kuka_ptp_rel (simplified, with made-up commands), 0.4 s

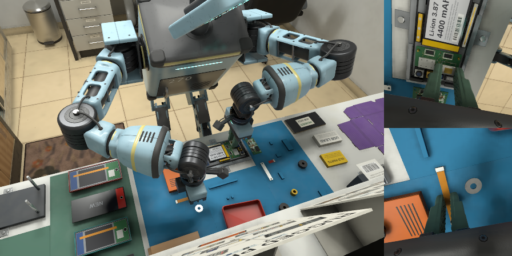R joints 125 30 -93 92 92 -88 -30, 549 -138 12, 0 0 -100, 100 3 0, 9. L joints 139 24 -103 118 102 -78 1, 404 59 38, -1 -1 -100, -100 -2 1, 19. Torso joints 337. Base. Camera 882 -269 770, -60 22 -77, 30 95 4

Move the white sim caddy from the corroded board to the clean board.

R: GRIP(8.7)
L: PTP_REL {A1 -0.70, A2 -0.09, A3 -0.54, A4 0.17, A5 -1.01, A6 0.54, A7 0.80}
L: GRIP(15.0)
